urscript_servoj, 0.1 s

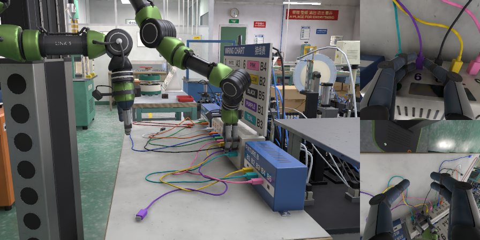R joints -22 -36 127 -10 -86 -90, 218 -114 172, -12 49 -87, -36 79 49, 42, tips 0 -30 145, 12 29 147, -12 29 146. L joints -26 28 41 -27 -93 -47, 529 47 60, 1 -7 -100, -23 97 -7, 10, tips 0 13 144, 12 -14 146, -12 -14 146. Torso joints 816. Base. Camera 497 -981 383, -13 97 -22, 99 13 0
servoj([-0.3776, -0.6342, 2.2182, -0.1797, -1.5076, -1.5640]) # right
rq_move(170) # right
set_thumb([0.000, -0.030, 0.145]) # right
set_index([0.012, 0.029, 0.147]) # right
set_middle([-0.012, 0.029, 0.146]) # right
servoj([-0.4544, 0.4896, 0.7140, -0.4698, -1.6302, -0.8135]) # left
rq_move(234) # left
set_thumb([0.000, 0.013, 0.144]) # left
set_index([0.012, -0.014, 0.146]) # left
set_middle([-0.012, -0.014, 0.146]) # left
set_torso([0.816])
set_base([0.000, 0.000, 0.0000])

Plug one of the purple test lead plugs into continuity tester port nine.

servoj([-0.3764, -0.6303, 2.2164, -0.1794, -1.5107, -1.5660]) # right
rq_move(169) # right
servoj([-0.4472, 0.5143, 0.6744, -0.4796, -1.6048, -0.8153]) # left
rq_move(255) # left
set_thumb([0.000, -0.013, 0.130]) # left
set_index([0.012, 0.009, 0.135]) # left
set_middle([-0.012, 0.009, 0.135]) # left
